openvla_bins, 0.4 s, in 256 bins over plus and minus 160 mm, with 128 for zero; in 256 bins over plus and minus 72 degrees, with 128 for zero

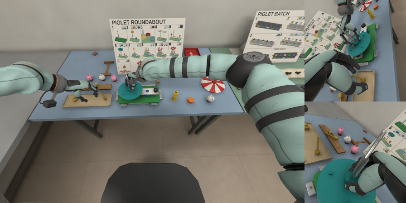R -118 -74 575, -31 66 68, -53 -72 46, 20, tips 13 22 104, 21 55 105, 6 56 105. L -275 -19 483, 0 55 84, -72 58 -38, 32, tips 13 -17 104, 20 -61 106, 5 -61 105. Base. Head 1 46. Camera 517, 0 -54 -84

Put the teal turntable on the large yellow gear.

128 126 125 128 128 128 18 128 128 128 128 128 128 128 128 128 128 128 128 128 128 128 102 128 128 128 128 128 128 128 128 128 128 128 128 128 128
